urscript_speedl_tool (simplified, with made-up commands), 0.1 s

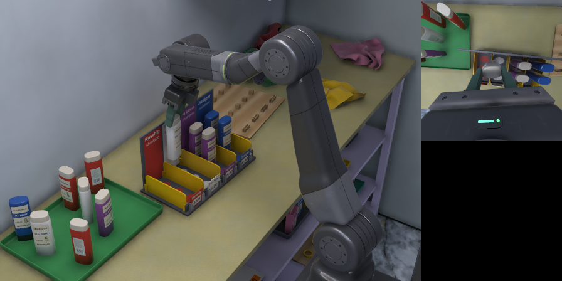R -98 980 1487, -23 97 12, 45 0 89, 42. Base. Camera 1212, 0 58 82, 100 0 0

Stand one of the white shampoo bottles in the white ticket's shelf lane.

speedl(in_tool([-0.025, 0.093, 0.168, -0.13, -0.01, 0.55]), a=5)
rq_move(166)
set_base([0.000, 0.000, 0.00])
